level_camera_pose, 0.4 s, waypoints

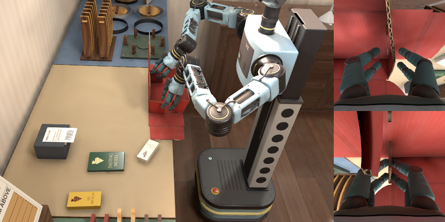R -5 926 1334, -63 77 -4, 5 -1 -100, 0, tips 18 -6 130, 19 8 131, -19 6 129, -19 -7 131. L 49 919 1105, -34 94 -2, 5 0 -100, 38, tips 19 27 131, 19 -27 131, -19 -27 131, -19 27 131. Base. Camera 1803, 3 66 75, 100 -5 0
R499731583437577496505499400000t500500500i500500500m500500500r500500500 L512730526466594498505500400038t500500500i500500500m500500500r500500500 B500500500

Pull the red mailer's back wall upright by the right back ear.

R499732584438578497505500400000t500512494i500480489m500486492r500519489 L512731527466594499505500400015t500488500i500512500m500512500r500488500
